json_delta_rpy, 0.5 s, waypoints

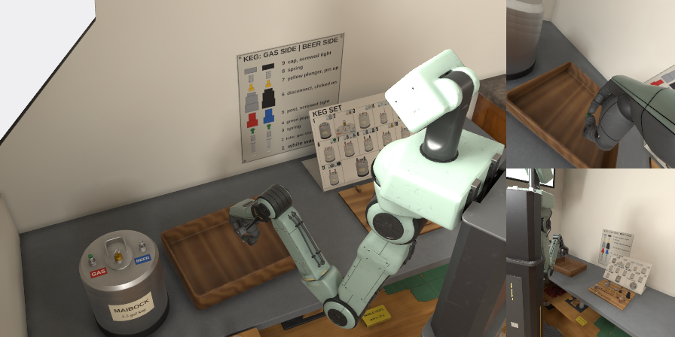R 523 10 930, -1 -1 -100, 97 -24 0, 0, tips 22 43 129, 25 66 131, 8 53 78, -13 51 69. Base. Camera -234 819 2115, 51 -58 -64, -76 -64 -3

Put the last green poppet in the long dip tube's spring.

{"arm": {"position": {"x": 92.6, "y": 150.7, "z": 77.6}, "rotation": {"roll": 0.6, "pitch": -0.5, "yaw": 11.7}, "thumb": {"thumb_x": 0.6, "thumb_y": 4.0, "thumb_z": -1.8}, "index": {"index_x": 0.6, "index_y": -3.8, "index_z": -1.9}, "middle": {"middle_x": 0.0, "middle_y": -0.4, "middle_z": 0.6}, "ring": {"ring_x": 0.0, "ring_y": 0.0, "ring_z": -0.1}}, "base": {"forward": 0.1, "left": 0.0, "turn_left": 0.0}}
